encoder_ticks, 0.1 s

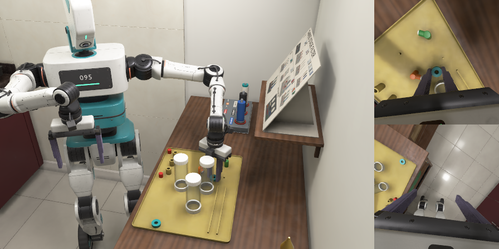R joints 95 7 -74 69 -91 107 -117, 508 -15 252, 0 0 -100, 0 -100 0, 128. L joints 57 78 -71 94 83 -77 146, 411 484 24, 1 0 -100, 75 66 0, 32. Torso joints 387. Base. Camera 1506 192 985, -84 14 -53, 17 99 -1
3129,2130,1202,2837,1012,3265,713,128,2695,2938,1243,3112,2988,1174,3712,32,387,0,0,2048

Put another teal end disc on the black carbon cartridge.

3129,2130,1202,2838,1012,3265,714,128,2710,2985,1264,3151,3012,1141,3698,19,387,0,0,2048
